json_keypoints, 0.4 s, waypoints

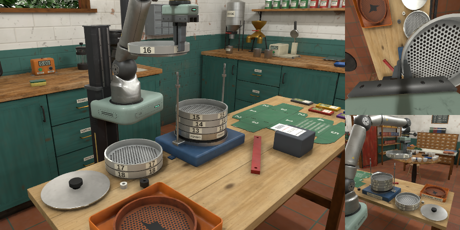R 499 -254 415, 0 0 -100, -97 25 0, 5. Base. Camera 961 -1010 512, -51 79 -34, 84 54 0
{"arm": {"points": [498.6, -253.5, 534.8, 511.2, -256.8, 414.9, 486.9, -250.5, 414.8]}, "base": [0.0, 0.0, 0.000]}

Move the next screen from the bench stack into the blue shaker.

{"arm": {"points": [548.9, -141.2, 525.9, 558.9, -143.6, 405.9, 539.5, -138.7, 405.9]}, "base": [-0.1, -0.5, 0.000]}
